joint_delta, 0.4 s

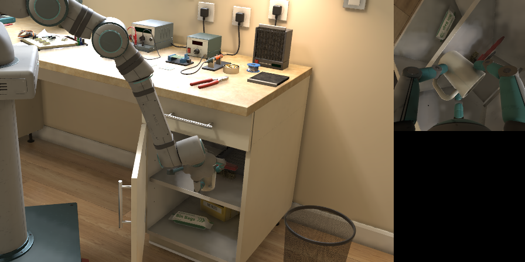R joints 5 95 11 53 -85 -44 29, 714 129 436, 37 66 -66, 33 57 75, 76, tips 0 -41 178, 45 23 178, -46 24 179. Camera 233 -1440 1267, 25 89 -37, 97 -25 5

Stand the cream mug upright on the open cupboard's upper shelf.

R468568461430513525555485t500500500i476499494m524499494
